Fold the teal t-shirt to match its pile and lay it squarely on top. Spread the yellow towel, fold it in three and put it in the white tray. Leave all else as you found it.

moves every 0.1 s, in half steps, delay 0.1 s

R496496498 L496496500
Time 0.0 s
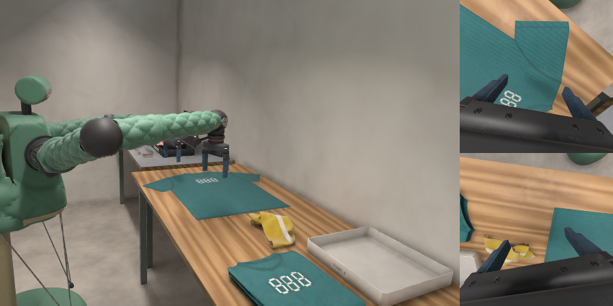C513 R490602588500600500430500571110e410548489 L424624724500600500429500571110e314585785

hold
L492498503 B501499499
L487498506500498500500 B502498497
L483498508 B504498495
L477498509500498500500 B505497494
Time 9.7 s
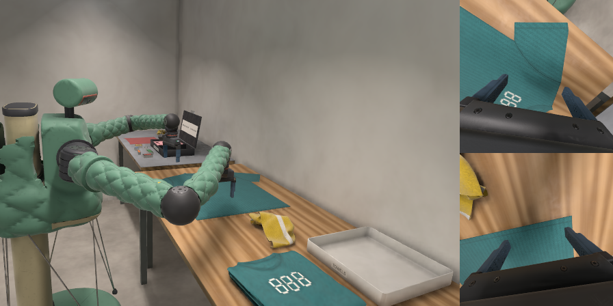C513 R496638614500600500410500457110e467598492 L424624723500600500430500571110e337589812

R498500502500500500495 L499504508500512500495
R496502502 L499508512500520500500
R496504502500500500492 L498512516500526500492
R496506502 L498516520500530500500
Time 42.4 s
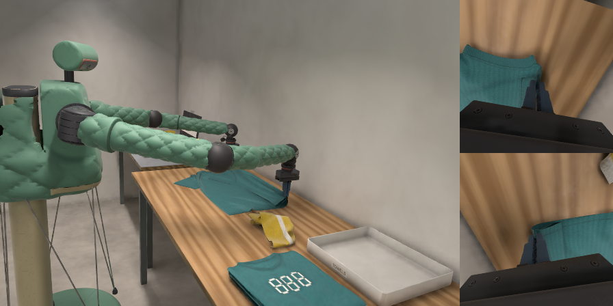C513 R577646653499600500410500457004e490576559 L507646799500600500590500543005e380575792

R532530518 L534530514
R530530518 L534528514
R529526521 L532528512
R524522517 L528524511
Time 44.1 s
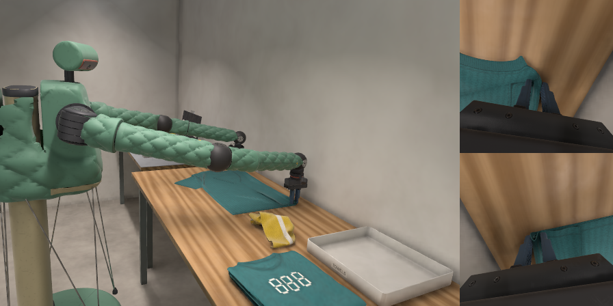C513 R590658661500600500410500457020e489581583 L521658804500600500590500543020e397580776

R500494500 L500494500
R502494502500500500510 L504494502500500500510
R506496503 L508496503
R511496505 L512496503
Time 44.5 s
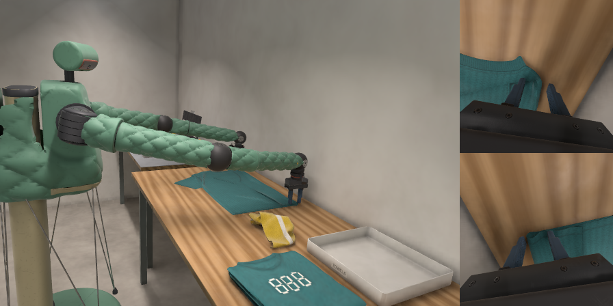C513 R590658662500600500410499457045e489581585 L522658805500600500590500543045e399580775

R511492507 L511494505
R509488507 L508488503
R504474502 L504474502
R498458498500500498505 L500458500500500500505
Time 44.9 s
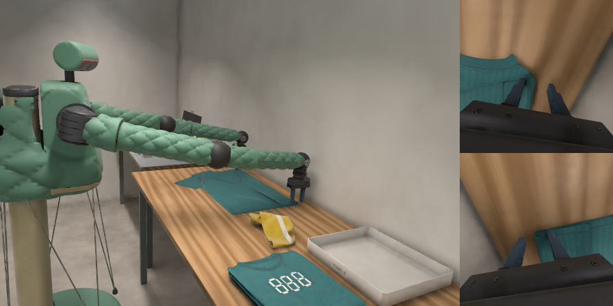C513 R594658664499600500410499457045e488580594 L525658806499600500590501543045e404580770

R489436493e499476522 L491436495
R481424492502500500510e504470503 L483422490502500500507
R470420486502500500500 L466420486
R453428480 L453428478e468478534
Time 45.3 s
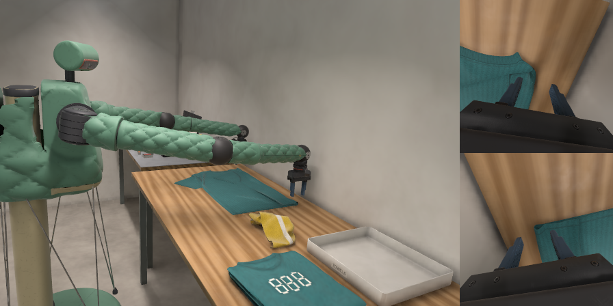C513 R593646663500600500410500457055e490574586 L524646806499600500590500543055e400574775

R442440473 L443444475e460484537
R442458473 L444458473498500500500e465496528
R464480482 L464480482e489506507
Le514510486
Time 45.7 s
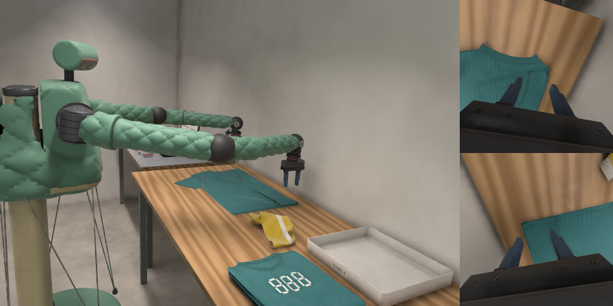C513 R582633658501600500410501457055e492569566 L513633801500600501590500543055e386569788

L500502498
R498500500
R494496497 L493496495
R485492492500496500500 L480492484
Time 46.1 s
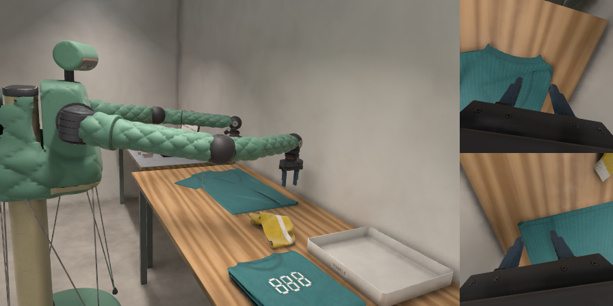C513 R581634657500600500410500457055e492569565 L512634800499600500590500543055e385569789

R472494487500492500497 L466494470500502498497
R460496485500488500500 L450496452e476508517
R451498482500484500500 L438498439498504500500
R443498479500482500500 L431498430498506502500
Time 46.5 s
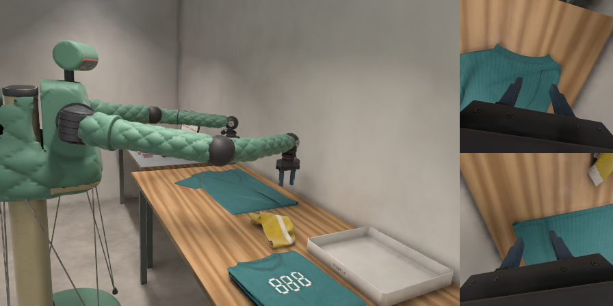C513 R577633656500600500412500453052e491569558 L507633796500600501591499542055e377569794

R438500473500480500500 L424500423498506502500
R436500474500480502500 L422500421498506500500e458508521
R437500476500480502496e492506465 L422500425498506500496
R437500476500478502500e492502467 L425500427
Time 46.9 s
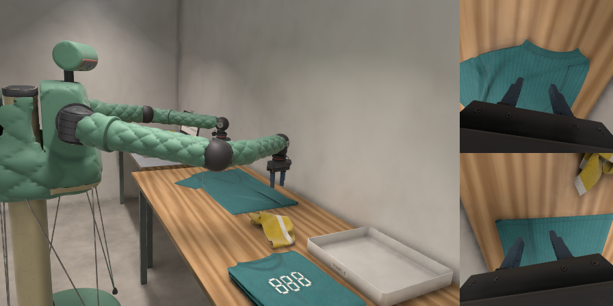C513 R563633650500600500420500440052e489571545 L490633778500600500592500538052e364570801

R439500475500478502495 L429502428498504502500
R439502475500480500500 L429504430498506502500
R441504475500480500500 L429504430498506500497
R440504473500480502500 L431504434500506500500
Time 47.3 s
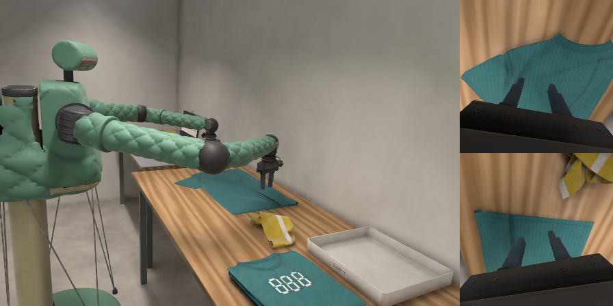C513 R550634645501600500431500428047e486570534 L474634762500600500594500535048e355570805

R441504475500478502497 L433506434500506500500
R441506475500478500500e491504475 L434506436498506502500e488508503
R443506475500480500500e491502475 L436506437498506502497e488506503
R443506475500480502500e489506477 L438508439498506500500e494512501
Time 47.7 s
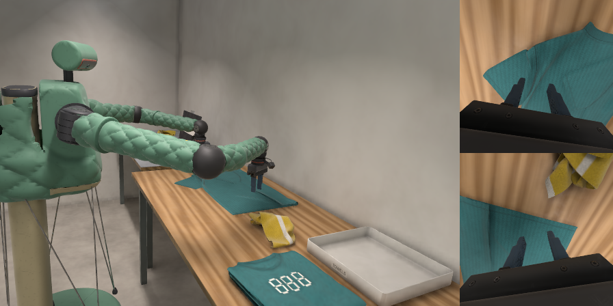C513 R537636639500600500443500418044e483571524 L460636748500600500595500531045e348572808

R445510475498480502500e489508477 L439512443498506500500e492514501
R445522475498480500500 L441522445
R447534476500482500497 L445532446500504500500
R453548478500486502500 L452546453500504500500
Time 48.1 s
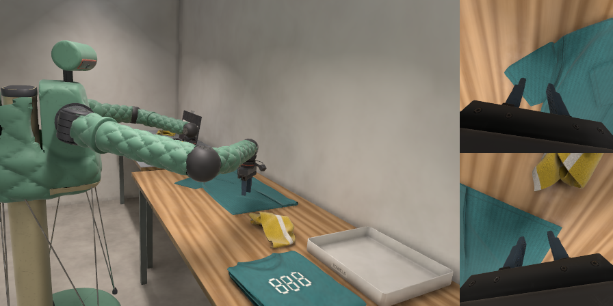C513 R525639634500600500456500410044e480572516 L447639735500600499596500527042e344574809

R457554481500488502500 L457556459500504502500
R466550484500490500500 L466552470
R474536489500492500500 L477536479500502500500
R485516494 L487516490
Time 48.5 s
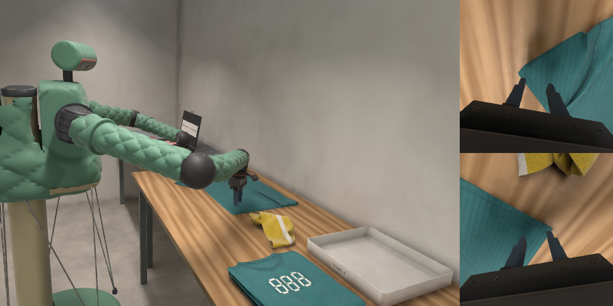C513 R516650629500600500465500406041e476576510 L438650726500600500597500525042e343580808

hold
hold
hold
hold
hold
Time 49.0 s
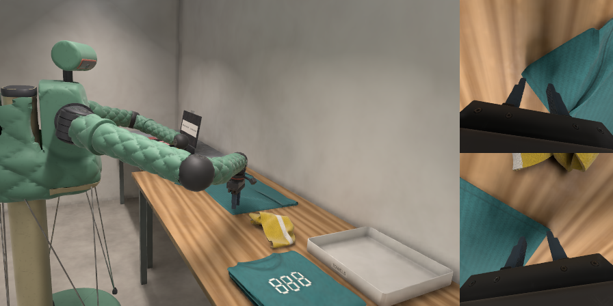C513 R515653628499600500467499406041e476577510 L437653725500600500597500524042e343581808

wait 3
R498504502 L498506502
R498512504 L498514502
R498516504 L498518502
R500516502502500498500e506506513 L498516502500502500500
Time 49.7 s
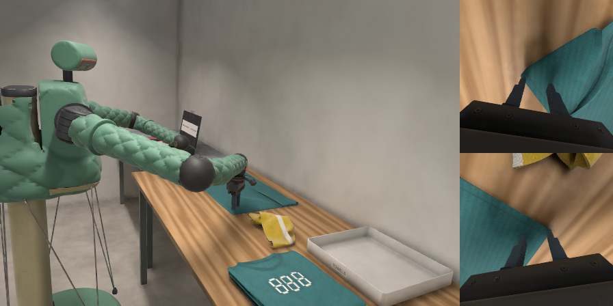C513 R515655629499600500467499406041e476578510 L437655725500600500597500524042e343582808

R500516502 L498516500e508504497
R500512502 L498514500
R498508502 L498508500500500498500
hold
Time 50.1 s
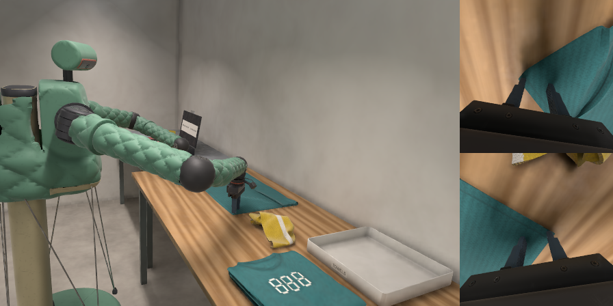C513 R515659629500600500467500406041e476578511 L437659726500600500597500523042e343583808

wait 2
R498498498 L498498500
R498500498 L498500500
R498502500 L498504500
R498502500 L498504500
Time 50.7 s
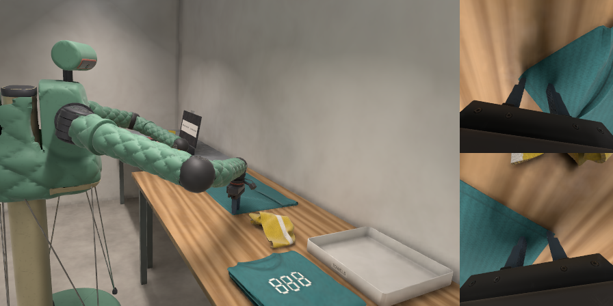C513 R515659629500600500467500406041e476579511 L437659726500600500597500523042e343583808

R498504500 L498504500500500500497
R498504500
R498504500500500500495 L498502500500500500495
R498504502 L500504500
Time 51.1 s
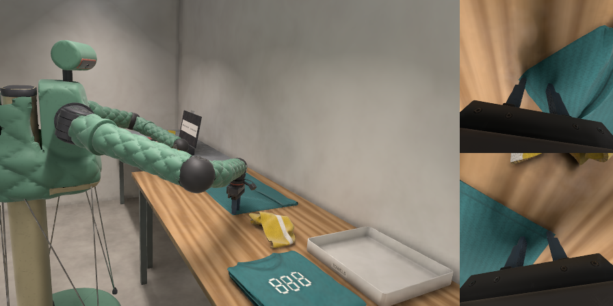C513 R515660629500600500467500406041e476579511 L437660726500600500597500523041e343583807

R498504504500500500494 L500504500500500500495
R499502506
R499502506500500500495 L500502500500500500495
R501504506
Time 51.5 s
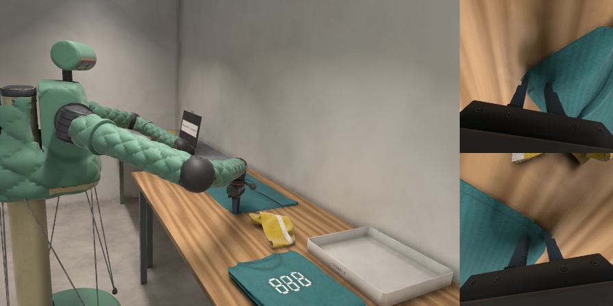C513 R515660630500600500467500406032e477579512 L437660726500600500597500523033e343584807

R499502506500500500495 L498502500500500500495
R499502506 L498504500
R499502506500500500496 L500502500500500500495
hold
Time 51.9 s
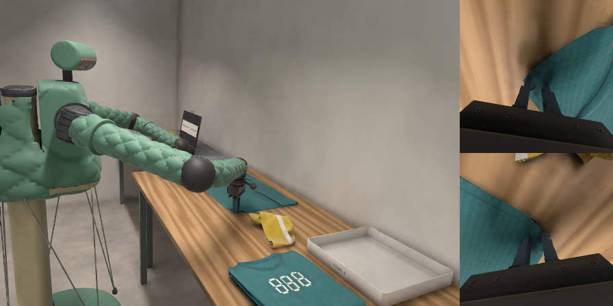C513 R516660631500600500467500406023e477579513 L437660726500600500597500523023e343584807

R498502504502500500495 L498502502500500500495
R499502506
R499502506500500500496 L498504500500500500496
R499502506
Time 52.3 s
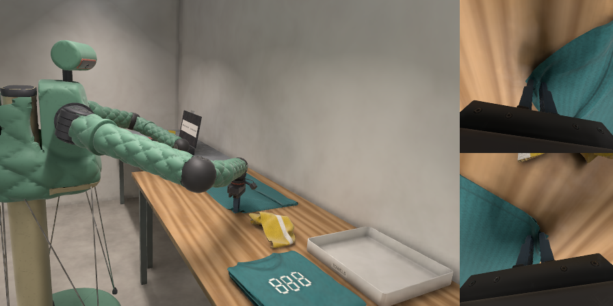C513 R516660632500600500466500406014e477579514 L437660726500600499597500523014e343584807

R499502506500500500495 L498502500500500500495
R500502504500500500495 L500502500500498500495
R500504504 L500504500
R498502502 L498504500
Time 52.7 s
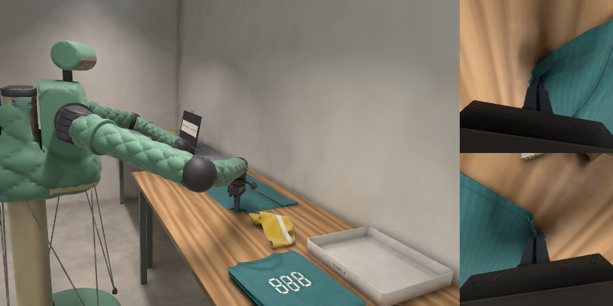C513 R516660633500600500466500406004e478580515 L438660726500600499597500523003e343584807

hold
R498502500500500500490
hold
hold
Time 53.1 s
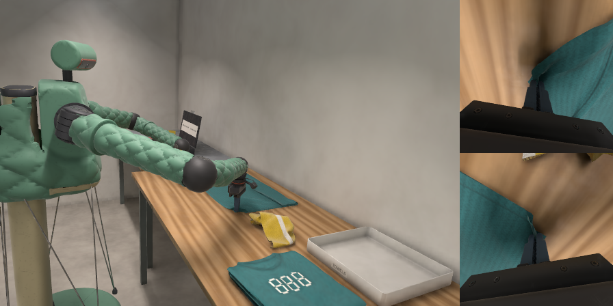C513 R516660633500600500466500406004e478580515 L438660726500600499597500524003e343584807

R498498500500502500500 L500494502
R498494500500504500500 L504484503
R500488502500508500500 L509470505500498498500
R500480502500512500500 L511458507
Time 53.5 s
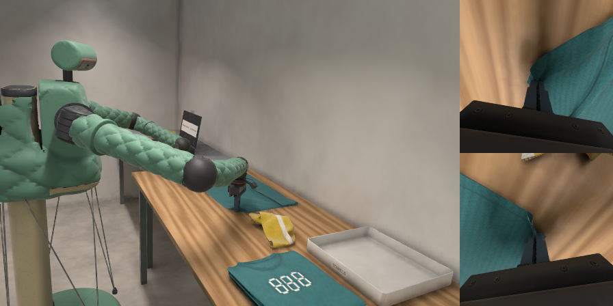C513 R517660634500600500464500407004e478580515 L439658726500600499597501524003e344583807

R502474502500516500500 L515450508502496500500
R504474502500516500500 L519448510
R504476503500516500500 L521452509500496500500
R504478503500516500500 L524452511
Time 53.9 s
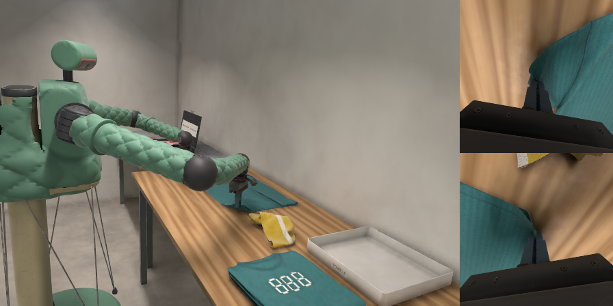C513 R518655634500600500454500411004e478579515 L443648728500600500597500526003e345579808

R506478503500516500500 L524454513500496500500
R507478505500516500500 L524456513500496500500
R507480505500516500500 L526458513502496498500e524478495
R507482505500518500500 L526458513502496500500e524482495
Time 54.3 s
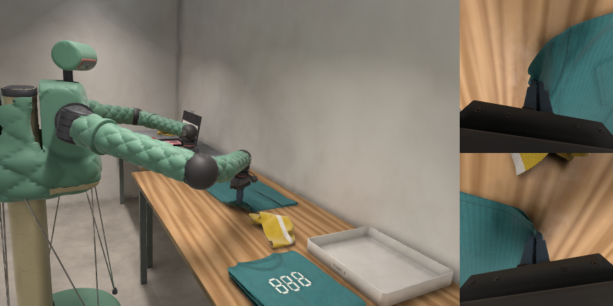C513 R519651635500600500445500417004e479578516 L448639731500600500596500529003e347576807

R509482505500520500500 L528458513500494500500e525486493
R509482505500520498500 L530460514500494500500
R509484505500520498500 L532462516500496500500
R511484505500518500500 L532464516500496500500
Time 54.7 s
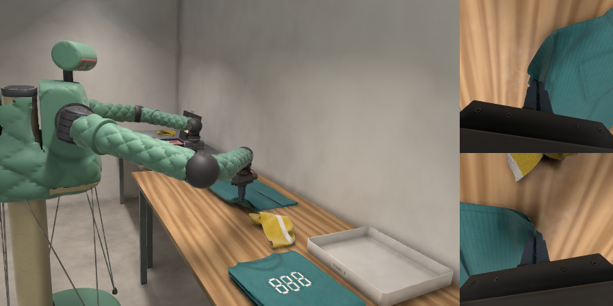C513 R522648636500600500432500426004e479577517 L455630734500600500594500533003e351571807

R513484506500518500500 L532464516500494500500
R513484508500520500500 L534464518500494498500
R513484508500520500500 L536466518500494498500
R515486506500520500500e511494525 L538466517500494500500
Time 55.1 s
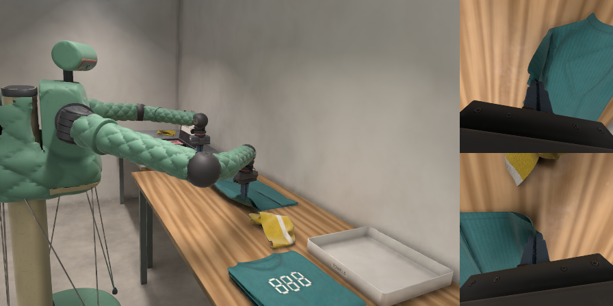C513 R525645638500600500423500437004e480577519 L463623738500600500593500537003e355568806

R517486506500520500500e511496527 L541468519502494500500
R515486508500520498500 L539472519502494500500
R513490508500518498500 L537474520500496498500
R513490508500516500500 L534474518500496498500
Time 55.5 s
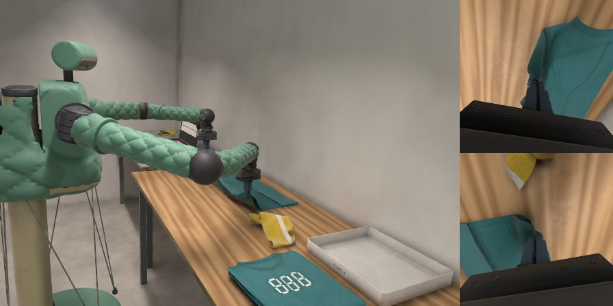C513 R528643639500600500415500448004e482575521 L471617742500600501592500540003e361565804

R509492507500512500500 L526480513500496500500
R506494503500510500500 L519486510
L509492505
R500496500
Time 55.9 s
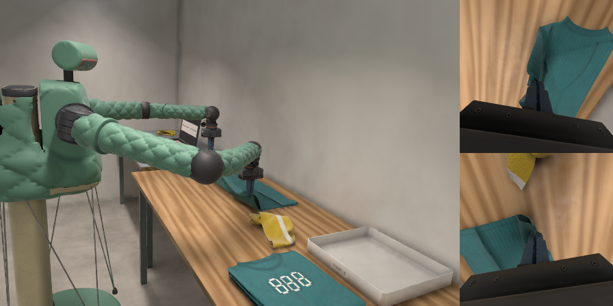C513 R531642641500600500410500456004e482575523 L478614745500600500591500542003e364564802

hold
hold
hold
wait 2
R500498500498504500500 L507502505500498500500
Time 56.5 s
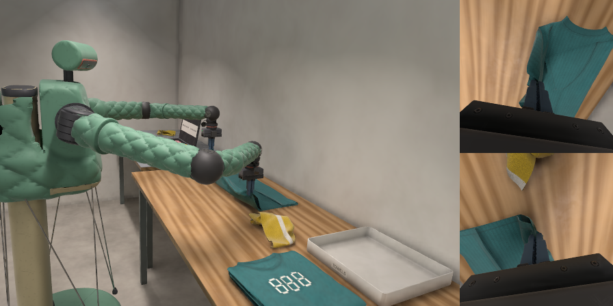C513 R531642641500600500410500456004e482575524 L478613745500600500591500542003e365564802

R502498502498508502500 L515506510e521500489
R506500503498510504500 L524510513498496502500e530502484
R509502505497514504500 L530512516498496502500
R513502506495518505500 L534518518498496504500
